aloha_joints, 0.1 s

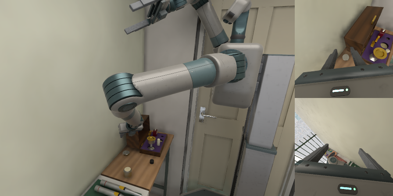R joints 151 -5 -103 101 76 -28 118, 451 353 776, 49 76 -42, 59 -65 -48, 128. L joints 80 52 -125 115 5 -26 -103, 587 185 152, 51 -48 -71, -68 -73 0, 55. Torso joints 795. Camera 83 956 661, 41 -87 -28, -90 -43 3
[1.396, 0.901, -2.181, 2.007, 0.091, -0.452, -1.793, 0.43, 2.631, -0.087, -1.792, 1.761, 1.331, -0.485, 2.054, 1.00, 0.795]

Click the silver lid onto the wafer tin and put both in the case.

[1.182, 0.857, -2.070, 1.849, -0.053, -0.403, -1.752, 0.43, 2.630, -0.088, -1.792, 1.763, 1.324, -0.486, 2.060, 1.00, 0.796]
